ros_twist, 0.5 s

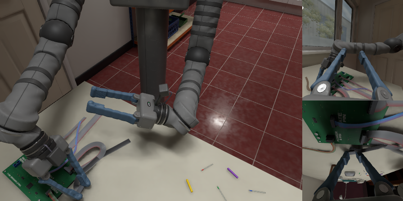R 725 -80 21, 17 46 -87, -98 19 -8, 22. L 569 -53 218, 19 -92 35, -97 -24 -10, 44. Camera 913 159 593, -69 -13 -71, -17 98 -1

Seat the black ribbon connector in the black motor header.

right_twist: {linear: {x: -0.019, y: -0.004, z: 0.083}, angular: {x: 0.00, y: 0.15, z: -0.10}}
right_gripper: {position: 0.017}
left_twist: {linear: {x: -0.019, y: 0.018, z: -0.002}, angular: {x: 0.21, y: 0.09, z: 0.02}}
left_gripper: {position: 0.044}
